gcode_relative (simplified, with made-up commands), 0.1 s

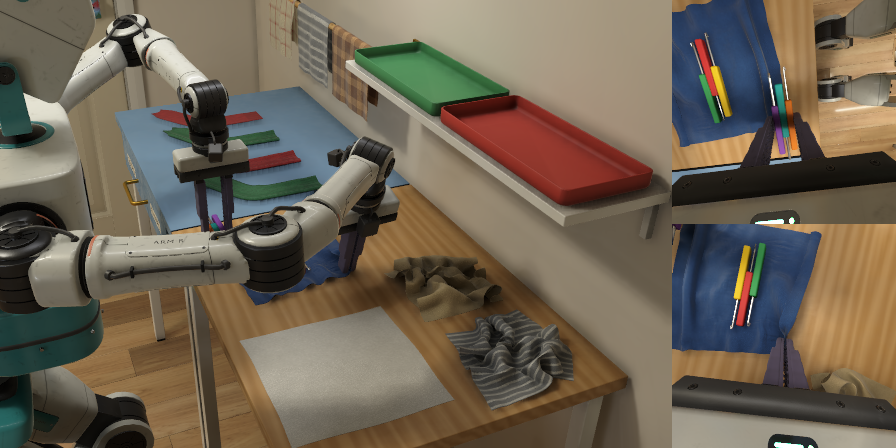R 574 -70 797, -1 32 -95, 100 6 1, 3. L 376 97 827, 0 0 -100, -100 -2 0, 33. Base. Camera 96 -1138 1554, 34 80 -50, 92 -39 0

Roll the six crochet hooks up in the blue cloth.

T1 G91 G1 X-0.1 Y-0.8 Z0.1 A1.9 B0.1 C-0.2 S4.2
T2 G91 G1 X8.1 Y-4.0 Z0.7 A0.0 B0.0 C0.0 S26.9
